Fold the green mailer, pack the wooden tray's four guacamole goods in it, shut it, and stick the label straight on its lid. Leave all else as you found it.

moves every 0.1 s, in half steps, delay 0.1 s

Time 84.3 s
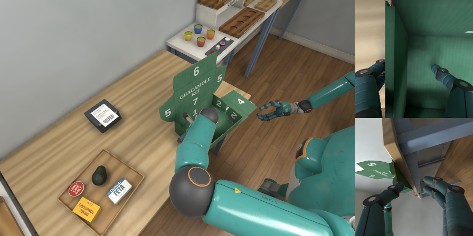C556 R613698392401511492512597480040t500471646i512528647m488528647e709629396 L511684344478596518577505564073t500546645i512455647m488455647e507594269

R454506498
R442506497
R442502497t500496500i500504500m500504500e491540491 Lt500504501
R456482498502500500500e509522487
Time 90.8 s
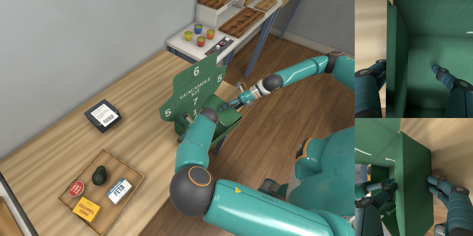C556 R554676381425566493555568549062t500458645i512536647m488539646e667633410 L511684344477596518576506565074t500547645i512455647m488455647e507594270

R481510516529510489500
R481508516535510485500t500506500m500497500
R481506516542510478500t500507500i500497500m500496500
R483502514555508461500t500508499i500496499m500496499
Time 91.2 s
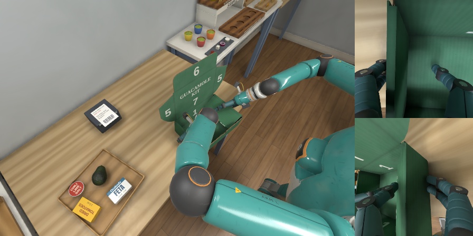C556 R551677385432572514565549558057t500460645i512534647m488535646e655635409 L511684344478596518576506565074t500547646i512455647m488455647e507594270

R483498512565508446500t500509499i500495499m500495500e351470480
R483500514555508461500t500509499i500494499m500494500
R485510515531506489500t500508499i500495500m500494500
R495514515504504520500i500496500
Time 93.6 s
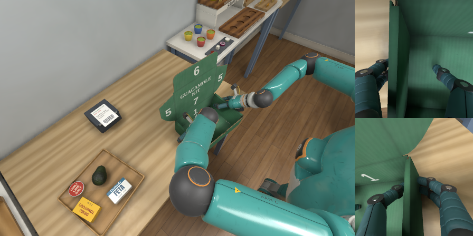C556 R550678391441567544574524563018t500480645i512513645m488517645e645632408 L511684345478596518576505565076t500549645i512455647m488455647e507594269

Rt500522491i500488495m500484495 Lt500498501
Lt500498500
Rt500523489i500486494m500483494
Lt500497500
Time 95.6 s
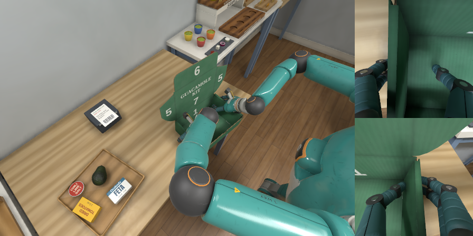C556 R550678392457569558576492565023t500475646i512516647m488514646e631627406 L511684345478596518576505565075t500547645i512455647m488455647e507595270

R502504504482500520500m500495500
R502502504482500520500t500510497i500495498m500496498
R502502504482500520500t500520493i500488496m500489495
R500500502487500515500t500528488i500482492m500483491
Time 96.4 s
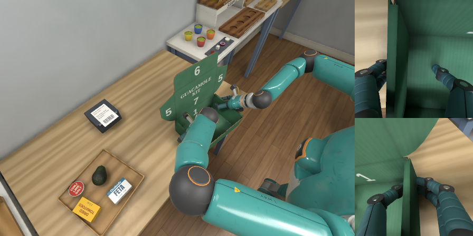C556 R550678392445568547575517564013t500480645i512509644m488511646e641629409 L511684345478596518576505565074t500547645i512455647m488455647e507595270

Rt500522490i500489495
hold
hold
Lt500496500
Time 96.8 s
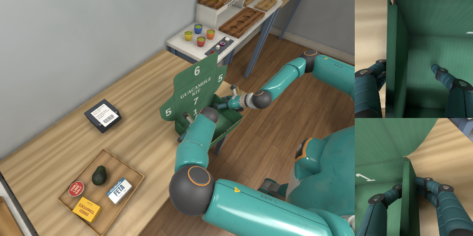C556 R550678392445568547575517563011t500481645i512508644m488510646e641629409 L511684345478596518576505565073t500546646i512455647m488455647e507595270

hold
Lt500497500
hold
hold
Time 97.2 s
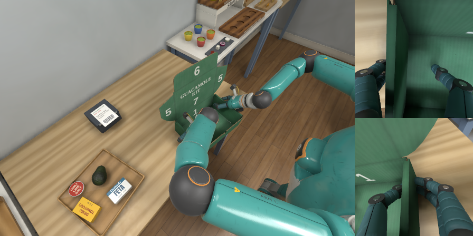C556 R550678392445568547575517563010t500482645i512508644m488510646e641629409 L511684345478596518576505565073t500546646i512455647m488455647e507595270

hold
hold
hold
Lt500498500
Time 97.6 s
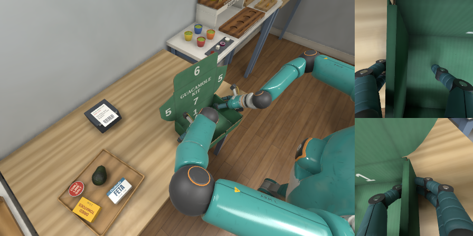C556 R550678392445568547575517563010t500482645i512508644m488510646e641629409 L511684345478596518576505565073t500546646i512455647m488455647e507595270

hold
hold
hold
hold
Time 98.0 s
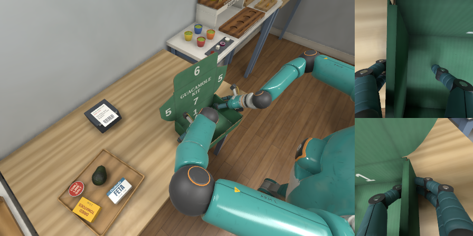C556 R550678392445568547575517563009t500482644i512508644m488510646e641629409 L511684345478596518576505565074t500546645i512455647m488455647e507595270

Rt500519491i500489495m500481491 Lt500498501
hold
hold
R500498500500500500500t500518492i500490496m500482492
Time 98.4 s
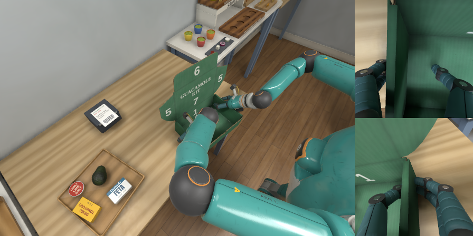C556 R550678392445568548575517563009t500483644i512507644m488510646e641629409 L511684345478596518576505565074t500546646i512455647m488455647e507594270

R500498498504500496500t500509496i500495498m500491496
R498500498507500491500t500499500i500501500m500501500
R498500498509500489500t500498500i500502500m500502500
R498500496511500489500t500498500i500502500m500503500 Lt500499500
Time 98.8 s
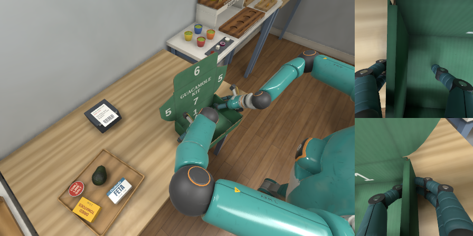C556 R550678392448569550576511564012t500481645i512509644m488511646e638628408 L511684345478596518576505565074t500546646i512455647m488455647e507594270

R498502496511500487500
R500502496509502487500
R498502498511502485500t500501500
R498504498514500483500t500503500i500499499
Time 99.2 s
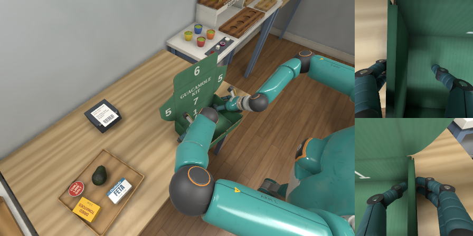C556 R550678391453569555577501564015t500480645i512511645m488513646e634628406 L511684345478596518576505565074t500546645i512455647m488455647e507595270

R498502498516500482500
R498502498513500485500t500498501i500504502m500498501e465480487
R498502500503500494500i500504502m500497501
R500500502494500505500
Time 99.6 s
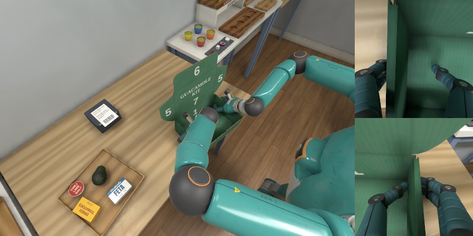C556 R550678391462569562576484563016t500480645i512514646m488512646e626625404 L511684345478596518576505565074t500546645i512455647m488455647e507594270

R502502502489500513500m500495500
R500500502486500517500m500495500
R500500502484500520500m500497500
R500498502482500520500t500509497i500494498m500494497
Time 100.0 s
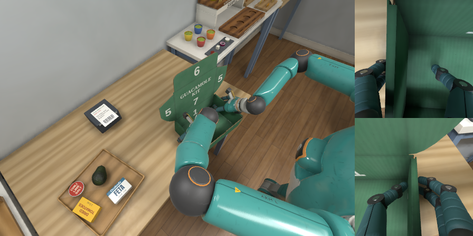C556 R550679391456570557577497564016t500479645i512516646m488509647e633626406 L511684345478596518576505565073t500545645i512455647m488455647e507594270

R502500502482500520500t500518493i500487495m500487493 Lt500501501
R502498502484500520500t500524489i500482492m500482490
R500498502489500513500m500481490
R498496500497500506500t500521490i500489495m500478489
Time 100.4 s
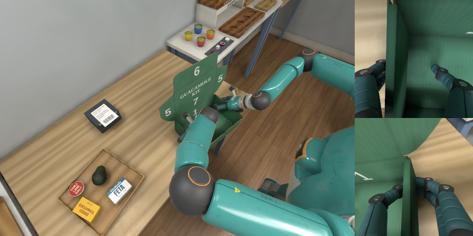C556 R550679392446569548576516563006t500485644i512507643m488509646e640627409 L511684345478596518576505565073t500546646i512455647m488455647e507594270

Lt500501500
R498498498
hold
Lt500502500
R498498498500500500500t500516493i500492497m500483493
R498498498507500491500t500513495i500495499m500485494
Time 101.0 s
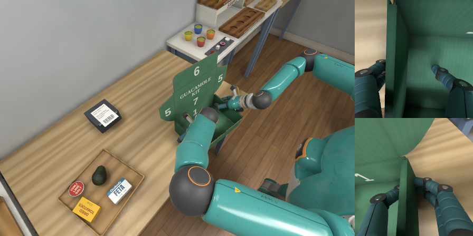C556 R550679392445569548576517563004t500486644i512506643m488508646e640627409 L511684345478596518576505565074t500546645i512455647m488455647e507594270

R498500498516500482500t500510496i500496499m500487495
R496502500520500478500t500508497i500497499m500488496
R498504500520500478500t500507497m500487494
R500510500515502485500t500506498m500489495
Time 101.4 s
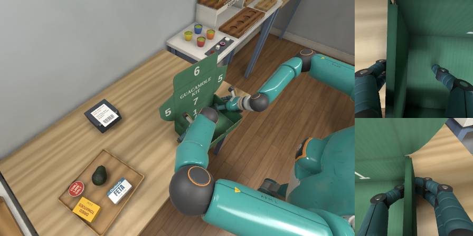C556 R550679392454569556577500564005t500486644i512508644m488507646e632626406 L511684345478596518576506565074t500546645i512455647m488455647e507594270

R500518500509500493500t500506498i500496499
R500524500506500499500t500505498m500492496
R502530500506500501500
R502532500504500500500t500506498i500498499m500493497 Lt500502501
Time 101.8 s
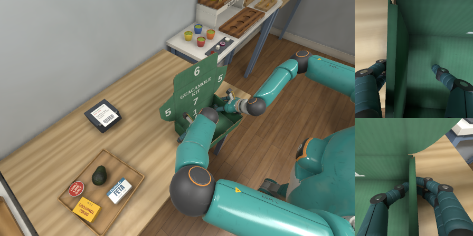C556 R550679392457567560577493563005t500485644i512508645m488507646e630627405 L511684344477596518576506565074t500546645i512455647m488455647e507594270

hold
R502530502
hold
L500510498t500497500i500504500m500504500
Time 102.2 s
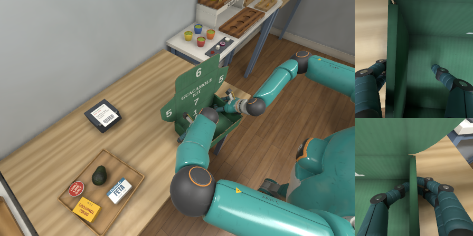C556 R550680391457568560577493564005t500486644i512509645m488507646e630627405 L511684344477596518576505565074t500546646i512455647m488455647e507595270

R502530502 L500502498t500489500i500512500m500512500
R502530502508500503500 L500494498i500512500
R502532502 L492490501503502506500t500488500i500512500m500512500
R504532502508502503500t500503498i500498499m500494498 L488492503511502509500t500488500i500512500m500512500
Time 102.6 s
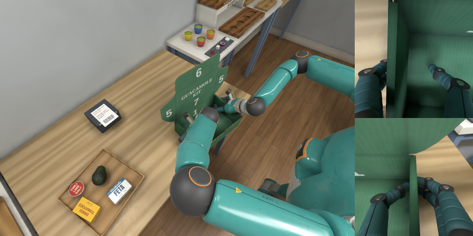C556 R550680391457568560576492564005t500486644i512510645m488508646e630627405 L511683344476595519576506564053t500536646i512466647m488466647e507594269

Rt500501500i500499500m500498500 L486496503515502509500t500488500i500511500m500511500
Rt500499500i500501500m500501500 L488498505515502509500t500494499i500505499m500505499e497494484
R502532502t500498500i500502500m500502500 L488496505515500509500t500488496i500509497m500509497
Rt500497500i500503500m500503499 L488496505515500509500t500482493i500514495m500514495
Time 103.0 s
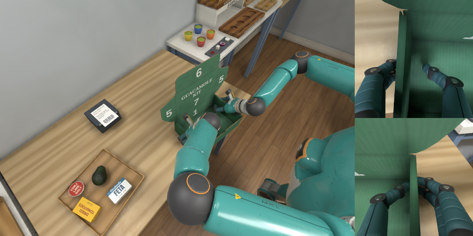C556 R550680391457568559577493564008t500485644i512511645m488509647e630627405 L508682345470591529576505565032t500525645i512475646m488475646e506593265

Rt500495500i500504500m500504499 L488498505515502509500t500485494i500512496m500512496
Rt500494501i500508501m500512500 L491496507515502509500t500488496i500513497m500513497
R504532504513502505500t500496501i500507501 L493496507515502509500t500512506i500496503m500496503
R504534504515502507500t500497501i500506501m500508501 L491496507517502508500t500514506i500493503m500493503
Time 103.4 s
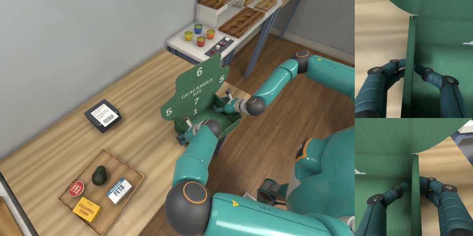C556 R550680391456568559576493565022t500479645i512518646m488519646e630627405 L506681345464585539577503564010t500511640i512483644m488483645e505595261

R504538504 L490496505515502509500t500513505i500491503m500491503
R504540504 L488500503515500509500i500496501m500496501
L486500505515500509500i500499500m500499500
Ri500501500 L486500503513500509500m500501499
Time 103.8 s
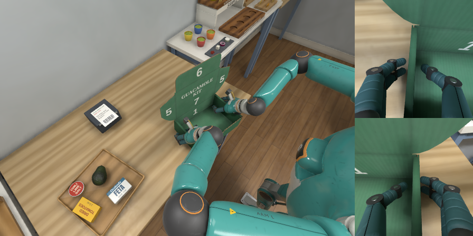C556 R550680391456568558576493565026t500478645i512520646m488521647e630627405 L504680346459577549577500564030t500524645i512476647m488476647e504599258

L492500503509500505500i500501499
Li500501500
hold
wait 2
L496500502e500492504
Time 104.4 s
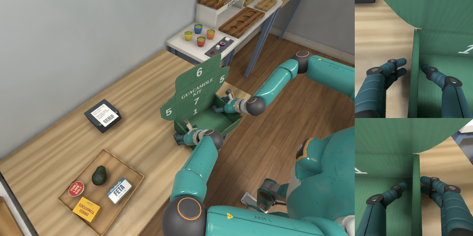C556 R550680391456569558576493565026t500478645i512521646m488521647e630627405 L503680346457574552577500564029t500524645i512477647m488477646e503600256

L494500505
hold
hold
hold
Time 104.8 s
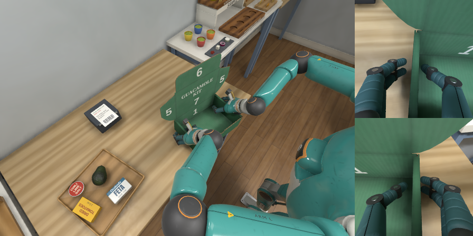C556 R549680391456569558576493565026t500478645i512521646m488521647e630627405 L502679347457574552577500564029t500524645i512477647m488477646e503599257

R504518504t500496500i500504500m500504500e489512491 Lt500495500i500505500m500504500
R504498502
R504476498511502505500m500503500 Lt500495500i500506500m500504500
R507452491500502500500 Lt500495500i500506500m500504500
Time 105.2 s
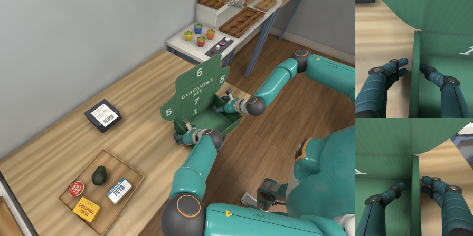C556 R550678391457568560576492564033t500474645i512525646m488525647e629625405 L502680347458574552577500564021t500519645i512482647m488480646e503599257

R516426482477504486500 Lt500495500i500506500m500504500
R530414477453504472500 Lt500495500i500506500m500504500
R558420493449504469500 Lt500495500i500506500m500504500
R584436514455502472500 Lt500495500i500506500m500504500
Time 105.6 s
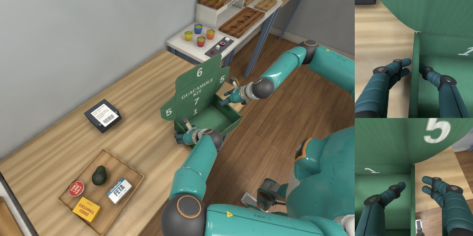C556 R557660387470587539577498563034t500474645i512525646m488525647e634613409 L502679347457574552577500564010t500514645i512488647m488484646e503599257

R600456535468500479500 Lt500501500i500506499m500504500
R607474550478500484500 Li500501499m500504500
R608484558485500487500 Lm500504500
R606484558487498489500 L498504502m500504500
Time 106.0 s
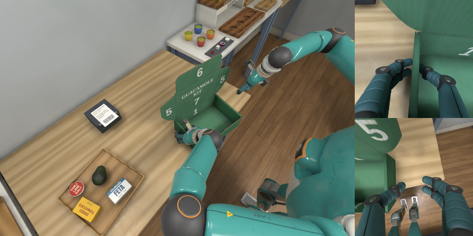C556 R580653396481596523577500564034t500474645i512525646m488525647e658605414 L502679347457574552577500564009t500515646i512489647m488489646e503599257

R606484560491496491500 L485502507500498500500m500505500
R606486562493494493500 L467500515500494500500t500494498i500504499m500503499
R604488563495492494500 L456500522500492500500t500484494i500511496m500509496
R604488563498490496500 L450502527500490500500t500476488i500517492m500515492
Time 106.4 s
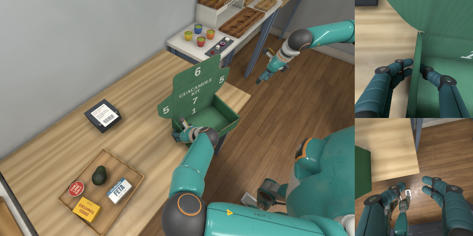C556 R603649409484597517574500567034t500474645i512525646m488525647e686595409 L496679350456574550575500566005t500514645i512492646m488490647e504599258

R604488563498490498500 L448502525500488500500t500477488i500517492m500518491
R605488564498490498500 L448500525500488500500t500477488i500517492m500520490e506500526
R602488563498490498500 L448500525500490500500e507498528
R598488561498492498500e554446437 L448502527500490500500
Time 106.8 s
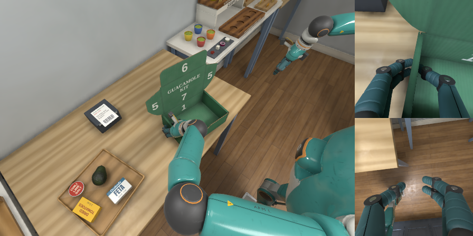C556 R626646423484598515569500573034t500474645i512525646m488525647e707579394 L484679356452574546569500572003t500512645i512493646m488490646e505599264

R581492551498492498500e536466452 L452504523500490500500
R558492537 L458500520500492500500
R532498519 L475502512
R509498507500498498500 L490500503500498500500
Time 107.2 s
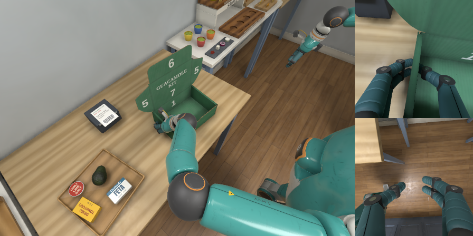C556 R640644431484598514566500575034t500474645i512525646m488525647e712573386 L476679360449574543565500576003t500512645i512493646m488490646e506601268

R500502500
hold
hold
hold
L502500500
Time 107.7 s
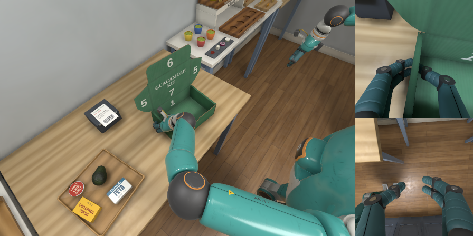C556 R640644431484598514566500576034t500474645i512525646m488525647e712573386 L476679360449574543565500576003t500512645i512493646m488490646e506601268

R500502498 L504500498
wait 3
Lt500488495i500509496m500510496
Lt500499500i500501500m500501500
Lt500501500i500499500m500499500
Lt500502500i500497500m500497500
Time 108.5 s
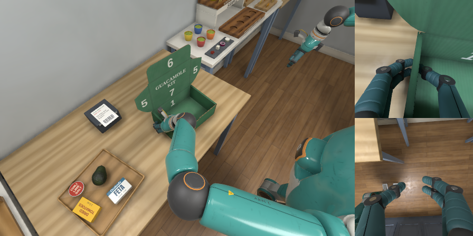C556 R640644431485598514566500576034t500474645i512525646m488525647e712573386 L476679359449574543565500576006t500514646i512491646m488489647e506601268

R500502500 Lt500503499i500496499m500496499
Lt500508500i500490500m500491500
Lt500509500i500490500m500492500
Lt500505500
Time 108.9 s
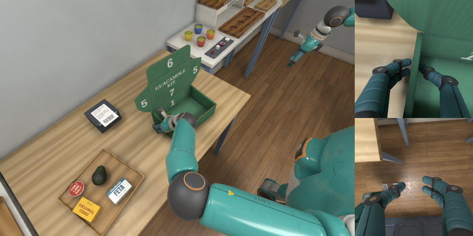C556 R640645431485598514566500576034t500474645i512525646m488525647e712573386 L476679359449574543565500576021t500521645i512483646m488482647e506601268

hold
hold
L497494506t500504500i500495500m500495500
L490480519498500498500
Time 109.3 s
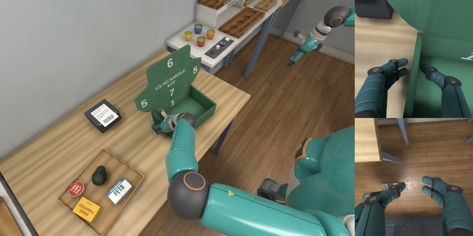C556 R640645431485598514566500576034t500474645i512525646m488525647e712573386 L476679360449574543565500576027t500523645i512479646m488479647e506601269

L493454513489506491500
L511426489478512478500
L528412457473514472500t500508500i500492500m500492500
L539418428475514472500t500516500i500484500m500484500
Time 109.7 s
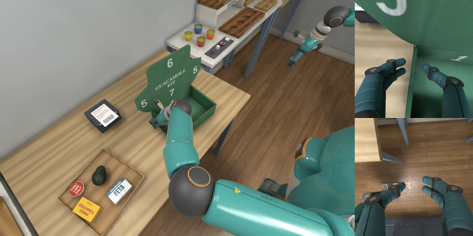C556 R640645431484598514566500576034t500474645i512525646m488525647e712573386 L478665357462585536570501572036t500528645i512474646m488474647e507590267

L543440404482508480500t500523500i500477500m500477500
L541464386491500489500t500526500i500473500m500473500
L541478378495496494500t500528500i500473500m500475500
L541482376496494496500m500480499e508474389
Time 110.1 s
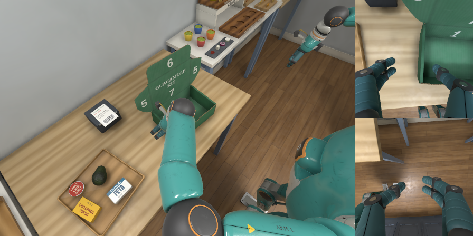C556 R640645431484598514566500576034t500474645i512525646m488525647e712573386 L487655334472591529571499570094t500557646i512445647m488445648e506581246

L541482376496494496500t500512500i500487500m500487499e516476388
L541484376495494494500t500505499e525484385
L541484376496494496500t500502500
L541486376494492497500i500499500
